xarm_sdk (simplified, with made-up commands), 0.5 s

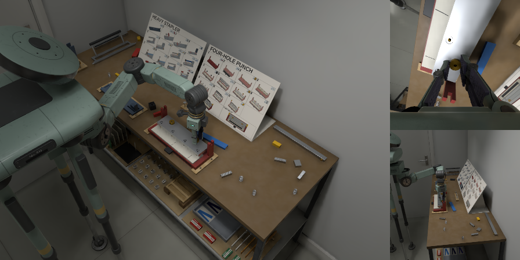R 580 -218 83, 0 0 -100, 92 39 0, 23. Base. Camera -123 -926 1201, 48 49 -73, 71 -70 0
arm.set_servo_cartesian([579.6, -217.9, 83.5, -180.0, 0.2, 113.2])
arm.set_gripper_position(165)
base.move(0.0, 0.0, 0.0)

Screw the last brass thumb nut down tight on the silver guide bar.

arm.set_servo_cartesian([579.6, -217.9, 80.4, -179.9, 0.3, 111.1])
arm.set_gripper_position(237)
base.move(0.0, 0.1, 0.0)
